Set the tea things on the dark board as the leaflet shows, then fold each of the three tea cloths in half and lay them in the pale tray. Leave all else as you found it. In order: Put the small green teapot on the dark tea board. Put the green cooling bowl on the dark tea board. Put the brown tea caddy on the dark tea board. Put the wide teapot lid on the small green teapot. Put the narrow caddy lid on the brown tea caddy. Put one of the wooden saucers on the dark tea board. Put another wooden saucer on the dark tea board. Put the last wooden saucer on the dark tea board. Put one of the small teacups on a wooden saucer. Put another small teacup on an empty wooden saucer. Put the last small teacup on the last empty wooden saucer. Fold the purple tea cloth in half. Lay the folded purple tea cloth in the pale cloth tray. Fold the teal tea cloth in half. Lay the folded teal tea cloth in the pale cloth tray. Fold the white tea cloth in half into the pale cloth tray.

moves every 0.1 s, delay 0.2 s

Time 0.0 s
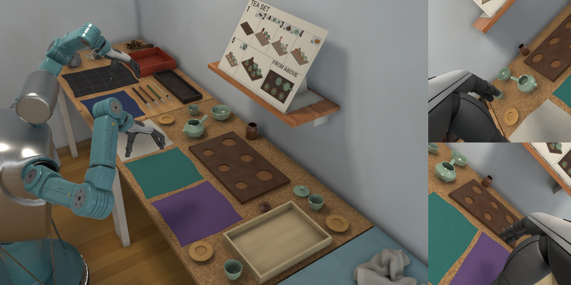C536 R442716527500600500587500549096t515488623i521606624m504606625e418708454 L410694616500600500413500451096t515512623i521394624m504394625e339680646

hold
L499501502
L497503505
L494505511500499500500
L491508517
L487512524500498500500
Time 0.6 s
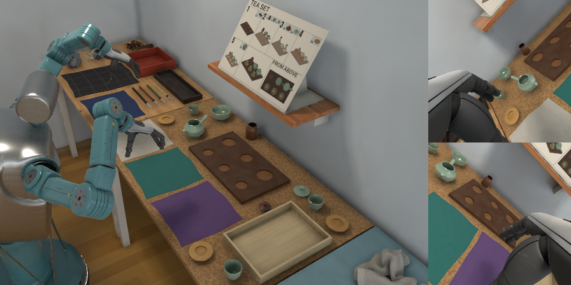C536 R442716527500600500587500549096t515488623i521606624m504606625e418708454 L409695618500600500413500451096t515512623i521394624m504394625e338680647

L483516530500498500500
L480518534500498500500
L480519536500498501500e473516526
L480518536500498501500
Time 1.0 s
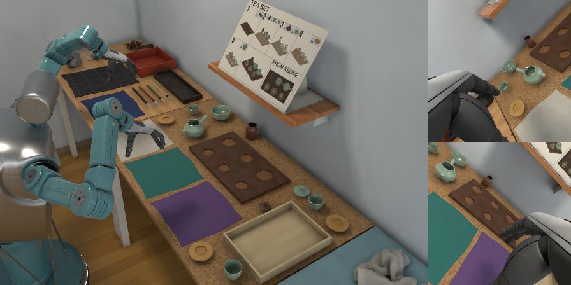C536 R442716527500600500587500549096t515488623i521606624m504606625e418708454 L403700628501600500414500449096t515512623i521394624m504394625e332685656

L480518535500498500500
L480518536500498500500
L480518536500498500500
L480518535500497501500
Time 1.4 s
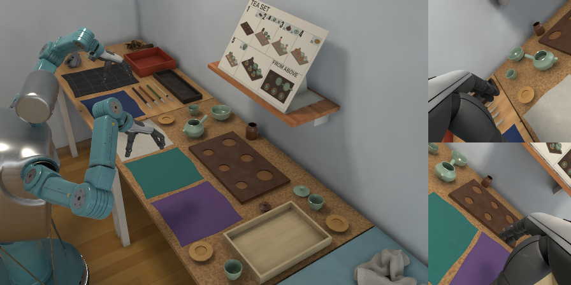C536 R442716527500600500587500549096t515488623i521606624m504606625e418708454 L395708643501600500416500446096t515512623i521394624m504394625e321692666

L480518535
L481519535500498500500e471518510
L481518536500498500500
L480518536500497500500
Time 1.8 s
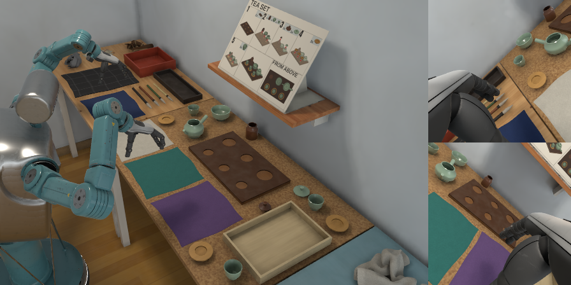C536 R442716527500600500587500549096t515488623i521606624m504606625e418708454 L386716658500600500417500444096t515512623i521394624m504394625e310702673

L480518535
L480518535501498500500
L480518535501497500500
L480519536
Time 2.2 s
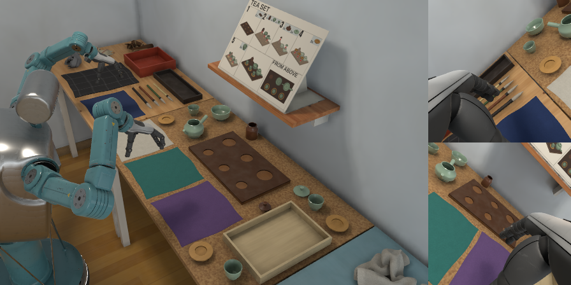C536 R442716527500600500587500549096t515488623i521606624m504606625e418708454 L378724673500600499419500441096t515512623i521394624m504394625e298710676

L480518536500498501500
L482516532500498501500
L485514526500498500500
L489510518
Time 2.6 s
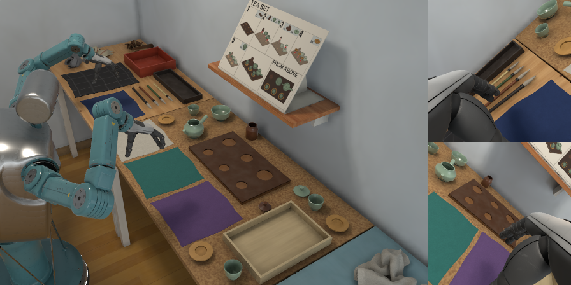C536 R442716527500600500587500549096t515488623i521606624m504606625e418708454 L370731686500600500421500439096t515512623i521394624m504394625e287718676

L493506512
L497503506
L499501502500499500500
hold
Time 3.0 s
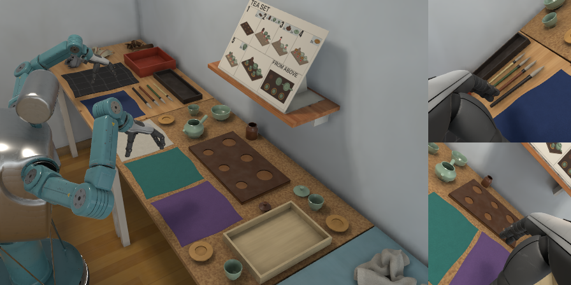C536 R442716527500600500587500549096t515488623i521606624m504606625e418708454 L365735695500600500422500437096t515512623i521394624m504394625e282722676

hold
B501499500
B506494501
B514485503
B523474506
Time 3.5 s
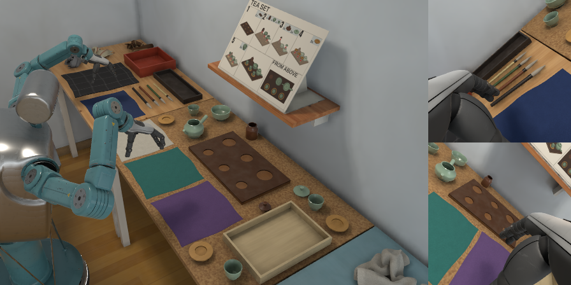C536 R442716527500600500587500549096t515488623i521606624m504606625e418708454 L365735695500600500423500436096t515512623i521394624m504394625e282722676

B531465507
B537459508
L501500500 B541456509
B542455510
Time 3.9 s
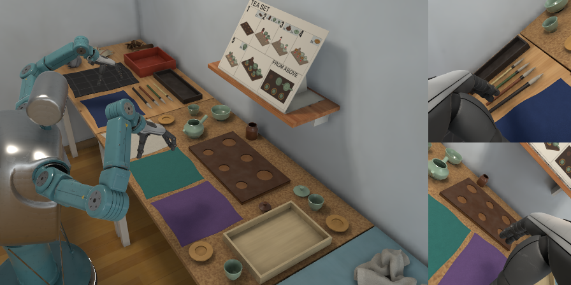C536 R455716525500600500586500550096t515488623i521606624m504606625e432708451 L375735692500600500424500435096t515512623i521394624m504394625e293722671

B540457509
B535462508
B528469507
B520477505
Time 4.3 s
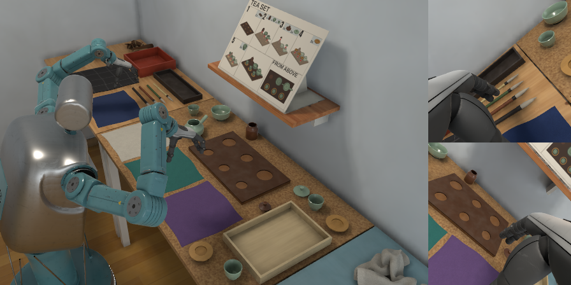C536 R478716522500600500585500552096t515488623i521606624m504606625e460708447 L394735687500600500425500434096t515512623i521394624m504394625e314722663

B511487503
hold
B500501500
B501500500
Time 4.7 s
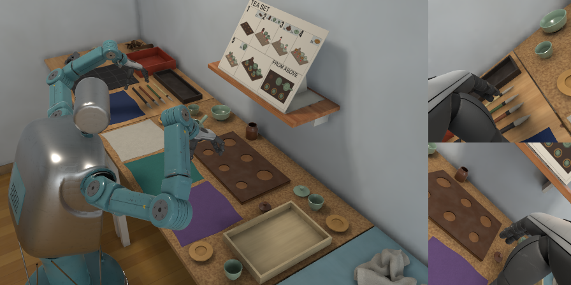C536 R495716519500600500584500554096t515488623i521606624m504606625e475708445 L408735683500600500427500432096t515512623i521394624m504394625e326722659

hold
B503497500
B503496500
B504495501
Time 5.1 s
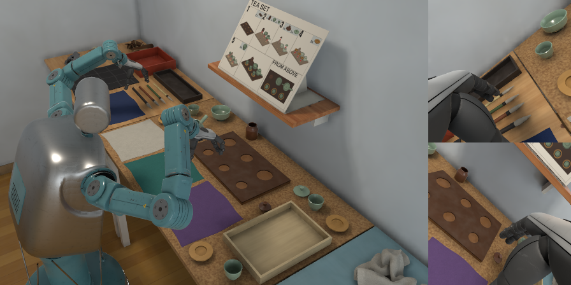C536 R495716520500600500584500554096t515488623i521606624m504606625e475708445 L407735683500600500427500432096t515512623i521394624m504394625e326722659

B504495501
B505495501
B505494501
B506494502
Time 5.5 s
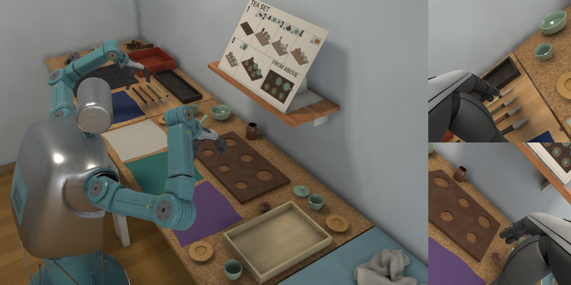C536 R497716519500600500584500554096t515488623i521606624m504606625e477708445 L409735683500600500427500432096t515512623i521394624m504394625e328722658

B506494502
B506493501
B506492501
B507492502
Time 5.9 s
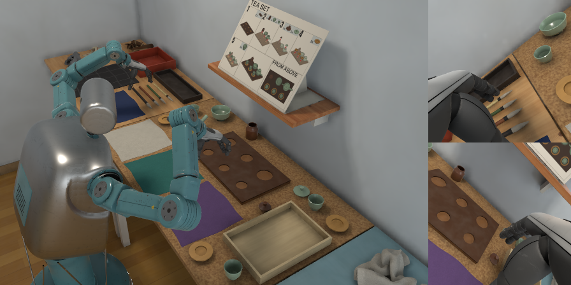C536 R500716519500600500584500555096t515488623i521606624m504606625e481708445 L412735682500600500427500432096t515512623i521394624m504394625e331722657

B507493502
B507493501
B507492501
B508492502
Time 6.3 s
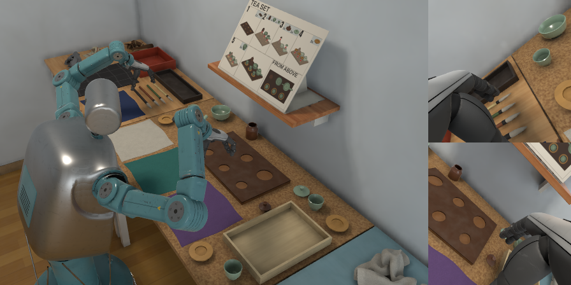C536 R504716519500600500584500555096t515488623i521606624m504606625e486708444 L415735681500600500427500431096t515512623i521394624m504394625e334722656

B508492502
B507492502
B506492502
B506492501
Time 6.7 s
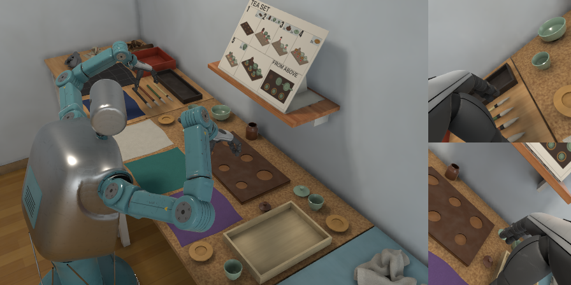C536 R509716518500600500583500555096t515488623i521606624m504606625e490708443 L419735680500600500428500431096t515512623i521394624m504394625e338722655

B507493501
B507493501
B506494502
B505494502
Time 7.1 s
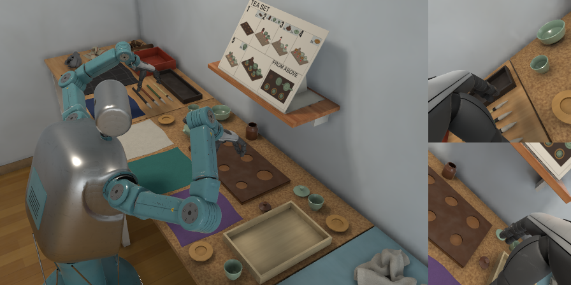C536 R513716517500600500583500556096t515488623i521606624m504606625e495708443 L423735679500600500428500431096t515512623i521394624m504394625e342722653

B505494501
B505495501
B504496501
B503496501
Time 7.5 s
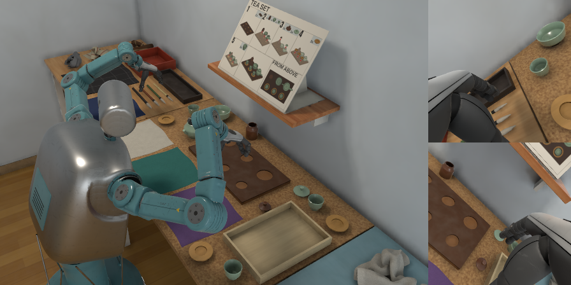C536 R516716517500600500583500556096t515488623i521606624m504606625e499708442 L425735679500600500428500430096t515512623i521394624m504394625e345722652

B503497500
B503497500
hold
hold
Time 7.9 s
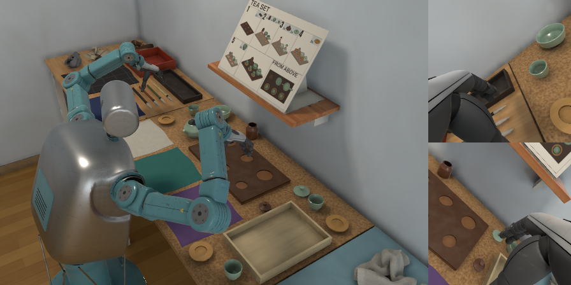C536 R519716517500600500583500556096t515488623i521606624m504606625e501708442 L427735678500600500428500430096t515512623i521394624m504394625e347722652

hold
hold
hold
hold
